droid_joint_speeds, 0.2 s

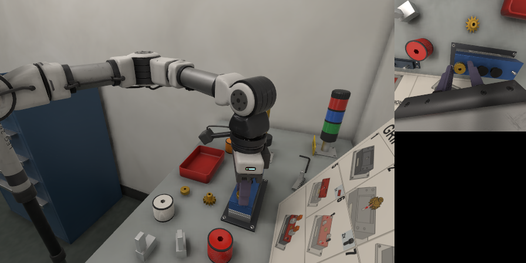R joints -37 90 92 99 90 88 132, 749 -115 76, 0 0 -100, 24 97 0, 33. Torso joints 627. Base. Camera 594 -459 409, 14 89 -44, 99 -17 -2

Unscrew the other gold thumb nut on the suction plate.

[0.00, 0.00, 0.00, 0.00, 0.00, 0.00, 0.00, 1.00, 0.000, 0.000, 0.000, 0.00]
